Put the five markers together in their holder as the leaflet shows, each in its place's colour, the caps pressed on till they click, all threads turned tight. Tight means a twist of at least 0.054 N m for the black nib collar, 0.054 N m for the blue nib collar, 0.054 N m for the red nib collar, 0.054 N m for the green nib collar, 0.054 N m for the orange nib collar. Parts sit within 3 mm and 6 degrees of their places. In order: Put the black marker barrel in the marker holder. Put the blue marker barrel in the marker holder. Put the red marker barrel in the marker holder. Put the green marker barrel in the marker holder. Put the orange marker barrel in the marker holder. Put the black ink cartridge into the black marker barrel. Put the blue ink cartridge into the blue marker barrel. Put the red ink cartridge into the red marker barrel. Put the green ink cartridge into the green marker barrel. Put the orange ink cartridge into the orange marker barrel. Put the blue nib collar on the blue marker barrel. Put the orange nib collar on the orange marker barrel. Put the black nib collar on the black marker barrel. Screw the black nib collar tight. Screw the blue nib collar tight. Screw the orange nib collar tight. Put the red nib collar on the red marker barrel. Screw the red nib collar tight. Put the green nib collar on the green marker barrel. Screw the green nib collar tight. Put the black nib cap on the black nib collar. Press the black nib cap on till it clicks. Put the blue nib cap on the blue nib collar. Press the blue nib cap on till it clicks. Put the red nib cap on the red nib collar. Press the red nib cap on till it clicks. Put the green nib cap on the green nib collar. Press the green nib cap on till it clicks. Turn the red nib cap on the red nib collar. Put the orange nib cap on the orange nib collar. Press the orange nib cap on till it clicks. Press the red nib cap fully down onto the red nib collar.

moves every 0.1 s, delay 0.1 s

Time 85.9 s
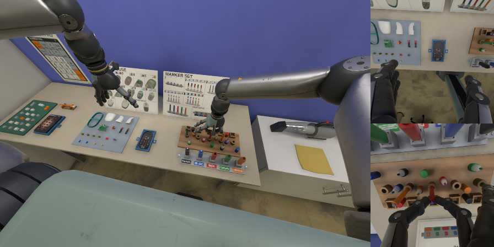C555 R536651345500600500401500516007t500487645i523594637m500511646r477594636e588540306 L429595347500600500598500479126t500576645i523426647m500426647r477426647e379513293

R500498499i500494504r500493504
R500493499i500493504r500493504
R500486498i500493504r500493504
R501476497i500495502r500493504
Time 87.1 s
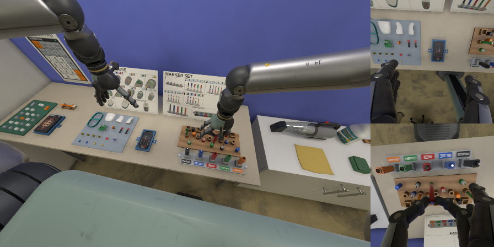C555 R537627324500600500401500515007t500487645i523578645m500511646r477578645e599523297 L429594347500600500598500479126t500576645i523426647m500426647r477426647e379513293

R501490470
R501499482
R501504492
R501505497
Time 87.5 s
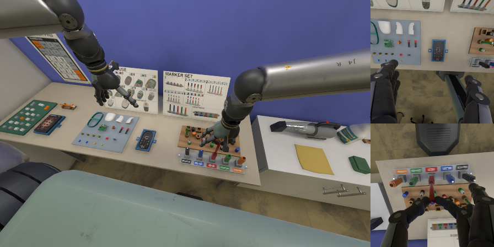C555 R537623313500600500401500515007t500487645i523578645m500511646r477578645e602521294 L429594347500600500598500479126t500576645i523426647m500426647r477426647e379513294

hold
hold
hold
R501500499500500501500
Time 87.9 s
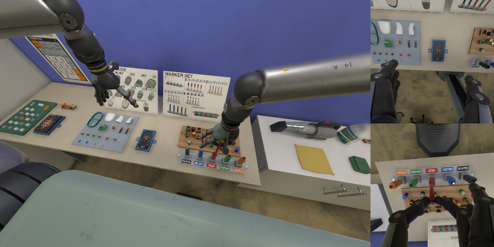C555 R537624312500600500401500515007t500487645i523578645m500511646r477578645e602521294 L429594347500600500598500479126t500576645i523426647m500426647r477426647e379513293

R502501499501500502500
R503503499501500503500
R502504499
R501505499
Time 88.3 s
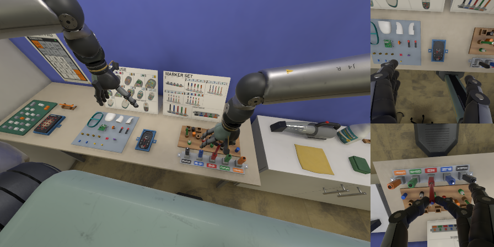C555 R537625312497600500401497515007t500487645i523578645m500511646r477578645e605522294 L429594347500600500598500479126t500576645i523426647m500426647r477426647e379513293

R500505499
R500505499
R501505499
R501505498
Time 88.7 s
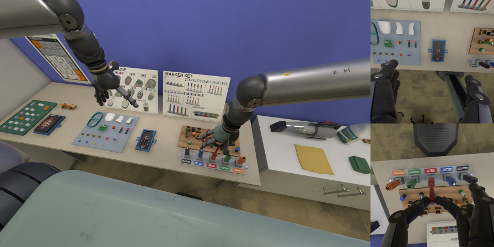C555 R537627312497600500401497515007t500487645i523578645m500511646r477578645e605524294 L429594347500600500598500479126t500576645i523426647m500426647r477426647e379513293

R501505498
R501503499
R501501499
hold
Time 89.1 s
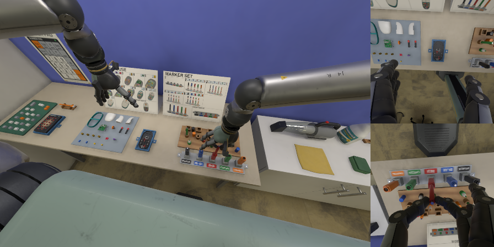C555 R537630312497600500401497515007t500487645i523578645m500511646r477578645e605526295 L429594347500600500598500479126t500576645i523426647m500426647r477426647e379513293

hold
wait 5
R501508499
R501517499e497508505
R501524498
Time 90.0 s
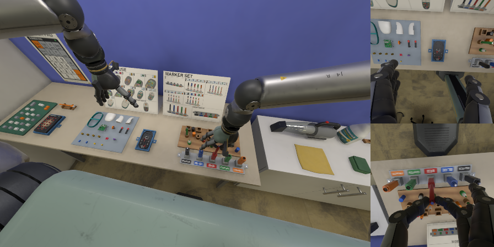C555 R538631312497600500401497515007t500487645i523578645m500511646r477578645e605527295 L429594347500600500598500479126t500576645i523426647m500426647r477426647e379513294

R501528498
R501527498
R501521499
R501515499
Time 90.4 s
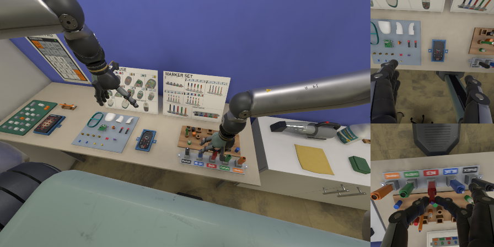C555 R538644312497600500401497515007t500487645i523578645m500511646r477578645e603535298 L429595347500600500598500479126t500576645i523426647m500426647r477426647e379513293

R501510499t500506498m500491497
R501505499t500502499m500497499
Rt500499500m500501500
R501500498
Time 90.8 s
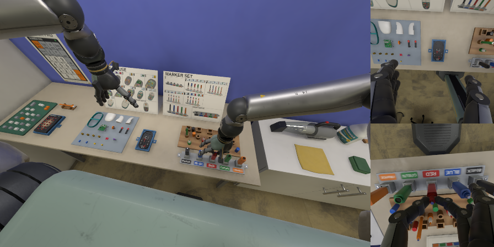C555 R538647312497600500401497515008t500486645i523578645m500512646r477578645e603537299 L429594347500600500598500479126t500576645i523426647m500426647r477426647e379513293

Rt500499500
Rt500499500m500501500
Rt500497500m500503500
Rt500493500i500508496m500507500r500508496
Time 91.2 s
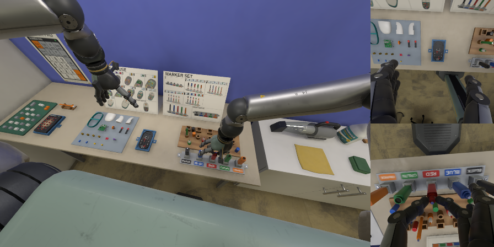C555 R538648312497600500401497515011t500485645i523578645m500514646r477578645e603537299 L429594347500600500598500479126t500576645i523426647m500426647r477426647e379513293

Rt500494500i500514492m500507500r500515491
Ri500517489m500504500r500519488
Ri500513491r500516490
Ri500511492r500511492
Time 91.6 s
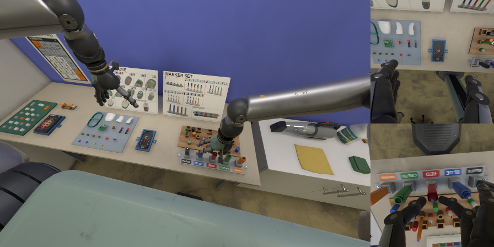C555 R538648312497600500401497515023t500479645i523592637m500520646r477594636e603537299 L429594347500600500598500479126t500576645i523426647m500426647r477426647e379513293

Ri500508494
Rr500503497
Ri500503498
hold
hold
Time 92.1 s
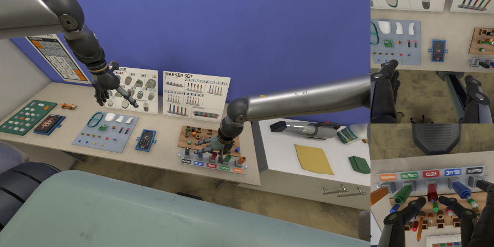C555 R538648312497600500401497515024t500478645i523603629m500520646r477602629e603537299 L429594347500600500598500479126t500576645i523426647m500426647r477426647e379513293

R501492499500500498500
R500484499500500497500
R496476503500500498500
R491473508e489480501
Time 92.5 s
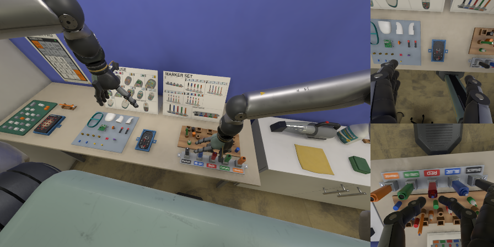C555 R537642313500600500401500515024t500478645i523602629m500520646r477602629e601533299 L429594347500600500598500479126t500576645i523426647m500426647r477426647e379513293

R481481519
R471493530
R467501534
R466502536
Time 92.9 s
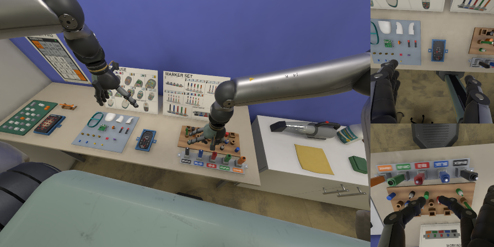C555 R528637322500600500401500515024t500478645i523602629m500520646r477602629e593530303 L429594347500600500598500479126t500576645i523426647m500426647r477426647e379513294

R466502536
R467502534e457506512
R467502534e454506510
R468503533e456507507
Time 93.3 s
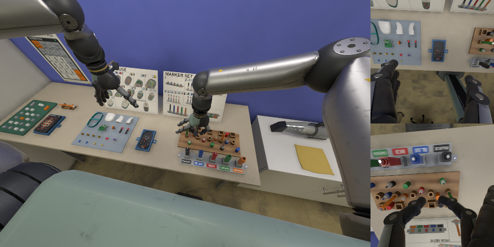C555 R513639337500600499401500515024t500478645i523602629m500520646r477602629e576533308 L429595347500600500598500479126t500576645i523426647m500426647r477426647e380513293

R472506528
R479508521
R489508512501501500500
R496507505
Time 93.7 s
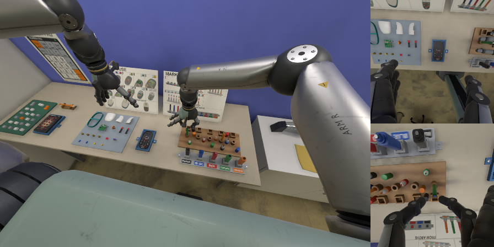C555 R502641349500600499401500515024t500478645i523602629m500520646r477602629e559536310 L429594347500600500598500479126t500576645i523426647m500426647r477426647e380513293

R500504500
R501501499
hold
hold
R500504500
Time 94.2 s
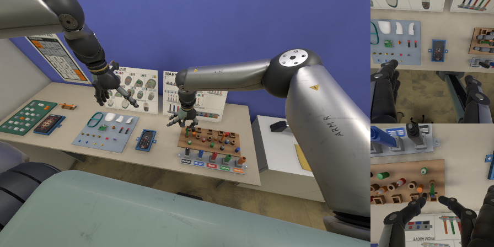C555 R501643350500600500401500516024t500478645i523602629m500520646r477602629e557538311 L429594347500600500598500479126t500576645i523426647m500426647r477426647e380513293

R501509500
R501513500
R501515500
R501513499
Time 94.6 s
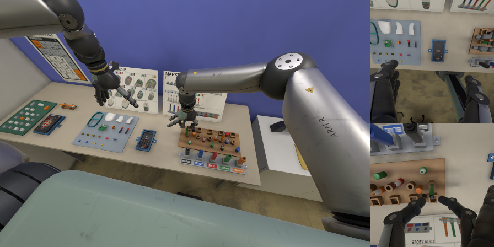C555 R501647350500600500401500516024t500478645i523602629m500520646r477602629e556541311 L429594347500600500598500479126t500576645i523426647m500426647r477426647e380513293

R501508499
hold
hold
Rt500502500m500499500
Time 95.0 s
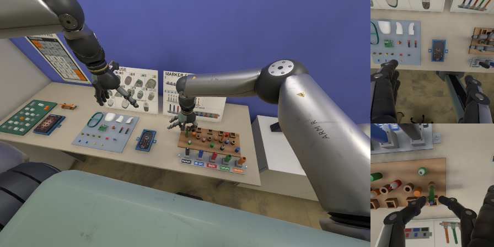C555 R501651350500600500401500516024t500478645i523602629m500520646r477602629e555544311 L429594347500600500598500479126t500576645i523426647m500426647r477426647e380513293

Rt500505500m500495500
hold
Rt500505500m500495500
Rt500505500m500495500
Rt500505500m500495500
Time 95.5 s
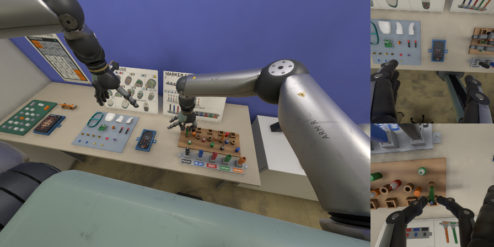C555 R501651351500600500401500516015t500483645i523602629m500515647r477602629e555544311 L429594347500600500598500479126t500576645i523426647m500426647r477426647e380513293

Rt500505500m500495500
Rt500501499m500498499
Rt500503498i500499501m500493497r500499502
Rt500506497i500496503m500489495r500496503
